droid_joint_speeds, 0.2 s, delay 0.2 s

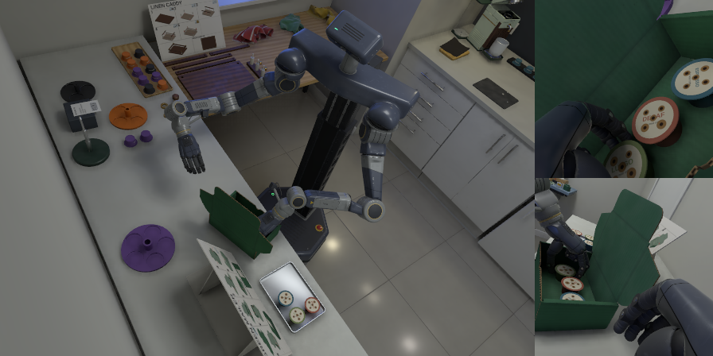R joints 54 51 -44 69 91 -90 -53, 529 -261 154, -2 42 -91, 55 76 34, 24, tips 15 27 124, 21 67 125, 5 66 125, -13 67 122, -28 69 109. L joints 38 47 -87 91 21 -55 38, 549 58 27, 13 -5 -99, -93 34 -14, 55, tips 15 -10 124, 24 -81 126, 6 -78 126, -10 -42 57, -22 -41 51. Torso joints 634. Base. Camera 1215 357 1334, -56 -26 -79, -60 78 16

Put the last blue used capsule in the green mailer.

[0.00, 0.00, 0.00, 0.00, 0.00, 0.00, 0.00, 0.75, 0.000, 0.000, 0.000, 0.000, 0.000, 0.000, 0.000, 0.000, 0.000, 0.000, 0.000, 0.000, 0.000, 0.000, 0.000, 0.00, 0.00, 0.00, 0.00, 0.00, 0.00, 0.00, 0.22, 0.000, 0.000, 0.000, 0.000, 0.000, 0.000, 0.000, 0.000, 0.000, 0.000, 0.001, 0.008, 0.003, 0.003, 0.011, 0.000, 0.000, 0.000, 0.00]
